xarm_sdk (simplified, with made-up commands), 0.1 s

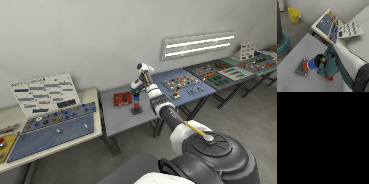R 561 -337 246, 0 0 -100, 20 98 0, 15, tips 18 26 106, 17 68 108, 6 43 74, -10 40 66, -21 39 59. Base. Head -32 43. Camera 64 -49 806, 62 -39 -68, -53 -85 0
arm.set_servo_cartesian([561.4, -336.8, 246.0, 179.9, 0.0, 168.5])
arm.set_gripper_position(132)
arm.move_thumb(17.6, 25.8, 106.0)
arm.move_index(17.1, 68.1, 107.5)
arm.move_middle(6.5, 43.2, 73.7)
arm.move_ring(-10.1, 40.0, 66.1)
arm.move_little(-21.3, 38.7, 59.2)
base.move(0.0, 0.0, 0.0)
head.move(-32.1, 42.9)

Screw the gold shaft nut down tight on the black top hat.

arm.set_servo_cartesian([561.0, -337.1, 247.1, 179.8, -0.1, 167.5])
arm.set_gripper_position(111)
arm.move_thumb(17.6, 28.8, 106.0)
arm.move_index(18.1, 65.1, 107.5)
arm.move_middle(6.5, 43.3, 73.8)
arm.move_ring(-10.1, 40.0, 66.2)
arm.move_little(-21.0, 38.8, 58.7)
base.move(-0.2, -0.1, 0.0)
head.move(-32.0, 42.9)
